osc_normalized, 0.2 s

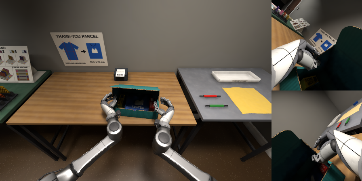R 598 -138 941, 92 37 -11, 38 -91 14, 27, tips 15 29 134, 25 72 135, 6 73 135, -11 73 131. L 661 139 930, 95 -31 -6, -32 -94 -15, 0, tips 18 -44 133, 27 -59 134, 7 -57 134, -11 -52 129. Base. Head 0 42. Camera 138 0 1445, 74 0 -67, 0 -100 0

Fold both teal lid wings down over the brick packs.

[-0.044, -0.077, 0.030, 0.005, 0.082, 0.040, 0.43, 0.000, -0.009, 0.000, 0.000, 0.000, 0.000, 0.000, 0.000, 0.000, 0.000, 0.013, 0.000, 0.000, 0.000, 0.000, 0.000, 0.000, 0.000, 1.00, 0.000, 0.000, 0.000, -0.004, 0.010, -0.006, 0.000, 0.000, 0.000, 0.000, 0.000, 0.000, 0.000, 0.000, 0.000, 0.000, 0.000]
